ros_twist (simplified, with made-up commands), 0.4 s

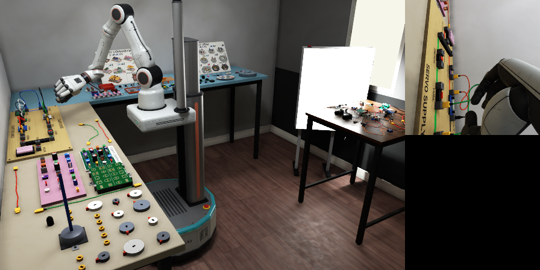R 535 -238 972, 75 -16 -64, 46 83 33, 5, tips 24 48 155, 25 86 157, 9 62 105, -14 57 94, -30 56 84. Base. Camera 624 1747 1516, -42 -82 -39, -89 46 -2

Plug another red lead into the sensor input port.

twist: {linear: {x: 0.000, y: 0.000, z: 0.000}, angular: {x: 0.00, y: 0.00, z: 0.00}}
gripper: {position: 0.004}
thumb: {thumb_x: 0.000, thumb_y: 0.000, thumb_z: 0.000}
index: {index_x: 0.000, index_y: 0.000, index_z: 0.000}
middle: {middle_x: 0.000, middle_y: 0.000, middle_z: 0.000}
ring: {ring_x: 0.000, ring_y: 0.000, ring_z: 0.000}
little: {little_x: 0.000, little_y: 0.000, little_z: 0.000}
cmd_vel: {linear: {x: 0.005, y: 0.286}, angular: {z: -0.005}}
